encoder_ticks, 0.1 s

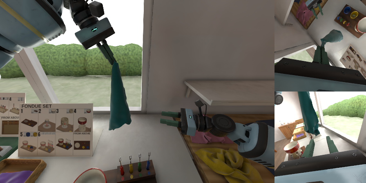R joints 82 62 -65 115 139 -22 -65, 510 -122 267, 34 93 -13, 94 -34 1, 40. L joints 139 22 -71 62 110 -101 -97, 560 97 510, 14 -41 -90, -48 76 -43, 2. Torso joints 429. Base. Head 0 29. Camera 193 0 576, 88 0 -48, 0 -100 0
2982,2748,1307,3354,3631,1792,1303,40,3629,2294,1242,2758,3300,900,945,2,429,0,0,2048,2049,2373

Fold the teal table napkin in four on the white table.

2982,2748,1307,3355,3631,1792,1303,40,3623,2272,1256,2704,3312,867,850,0,429,0,0,2048,2050,2374
